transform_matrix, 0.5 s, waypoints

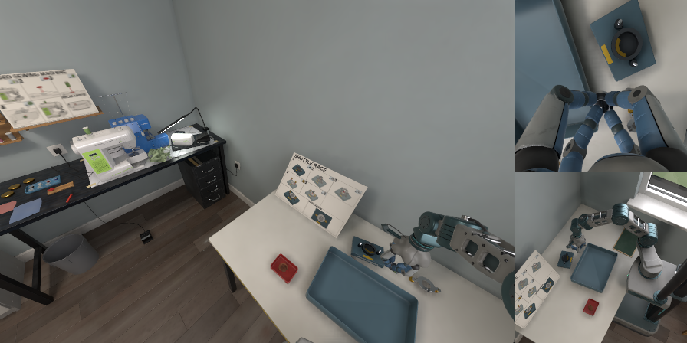R 583 24 865, 0 0 -100, 54 -84 0, 24, tips 0 -22 157, 22 0 157, 0 21 157, -9 0 157. Base. Camera 4 220 1566, 58 53 -62, 67 -74 0
matrix: 0.842 0.540 0.001 0.583 0.540 -0.842 0.004 0.024 0.004 -0.003 -1.000 0.865; gripper: 0.024; thumb: 0.000 -0.022 0.157; index: 0.022 0.000 0.157; middle: 0.000 0.021 0.157; ring: -0.009 0.000 0.157
base: 0.000 0.000 0.000

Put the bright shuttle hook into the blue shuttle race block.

matrix: 0.865 0.501 0.012 0.645 0.501 -0.866 0.008 0.099 0.014 -0.001 -1.000 0.838; gripper: 0.009; thumb: 0.000 -0.015 0.154; index: 0.010 0.000 0.152; middle: -0.002 0.011 0.152; ring: 0.003 0.000 0.151
